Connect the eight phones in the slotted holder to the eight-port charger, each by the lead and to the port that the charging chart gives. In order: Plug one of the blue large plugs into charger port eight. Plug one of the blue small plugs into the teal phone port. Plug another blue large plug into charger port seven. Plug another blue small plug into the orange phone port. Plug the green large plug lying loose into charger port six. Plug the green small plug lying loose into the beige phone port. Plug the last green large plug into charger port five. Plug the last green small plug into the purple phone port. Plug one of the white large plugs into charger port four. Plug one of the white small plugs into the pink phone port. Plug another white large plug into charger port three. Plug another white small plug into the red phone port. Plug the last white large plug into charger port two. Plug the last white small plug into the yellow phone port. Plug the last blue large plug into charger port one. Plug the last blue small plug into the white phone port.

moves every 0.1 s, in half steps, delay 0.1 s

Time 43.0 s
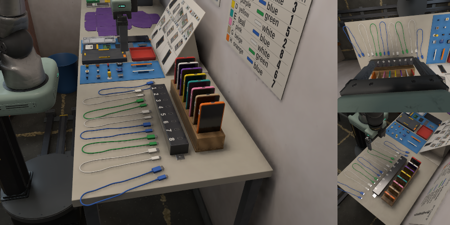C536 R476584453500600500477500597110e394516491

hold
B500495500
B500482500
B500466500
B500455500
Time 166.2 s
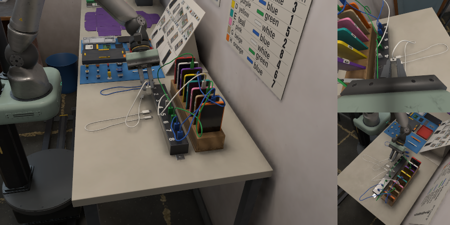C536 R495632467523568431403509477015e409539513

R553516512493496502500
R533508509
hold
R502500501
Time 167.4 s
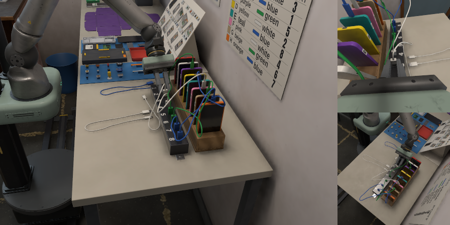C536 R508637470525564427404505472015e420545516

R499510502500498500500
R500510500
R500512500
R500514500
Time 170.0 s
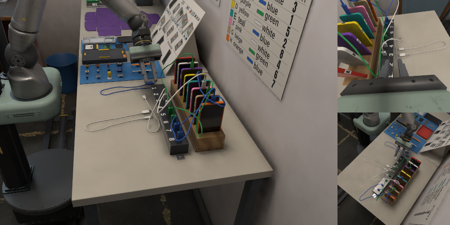C536 R493631480524568431404505472027e406538517

R484502507552502516500
R491502505552502514500
R496504505554502515500
R497506503554502515503
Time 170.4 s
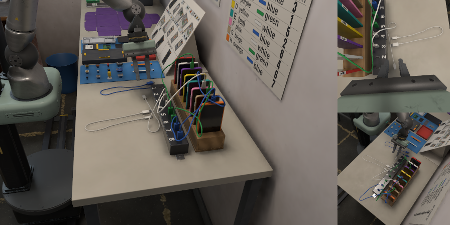C536 R488631482515591461403505475027e400535510

R499510502554500515500
R501512498554500515497
R501514496554502515500
R502518494552502514500
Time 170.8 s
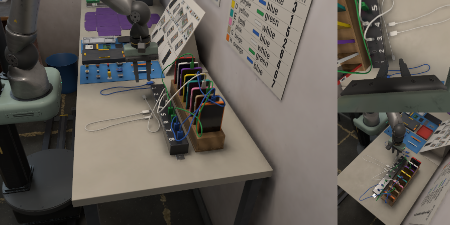C536 R488633482504600500403503478027e405538502

R505522493552502514500
R505524493554502515500
R503528499552502514500
R500534504547502512500
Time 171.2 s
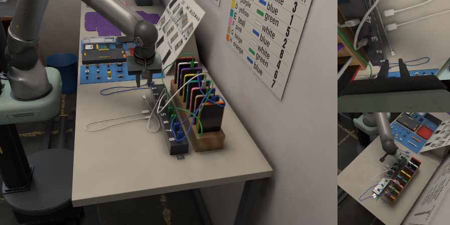C536 R488637481493592539402501480027e416546488

R499532514529500507500
R496526522512500503500
R495512517
hold
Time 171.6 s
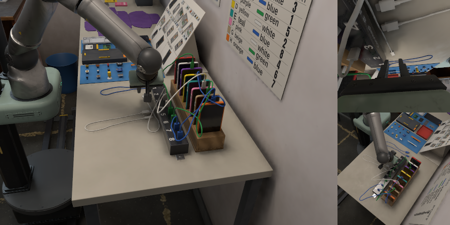C536 R488644484488580559402500481027e422553480

R500500500
hold
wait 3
R500510504500502500500
R500522506499506502500
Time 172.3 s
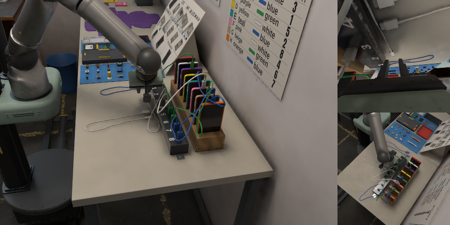C536 R488644485489580559402500481027e422553480

R499530508499506502500
R500530506500504500500
R500524504
R499518502
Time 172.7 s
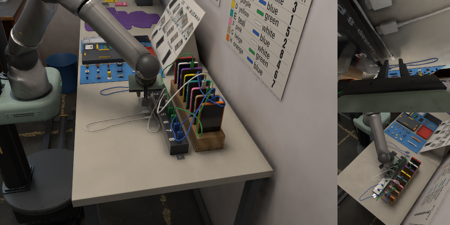C536 R488650486490580560401499485027e423554479

R500510500
hold
R501500498500502500473
hold
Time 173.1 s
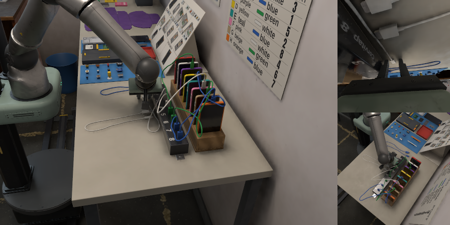C536 R488652487490580560401500485027e424555479

hold
hold
hold
hold
R497482501
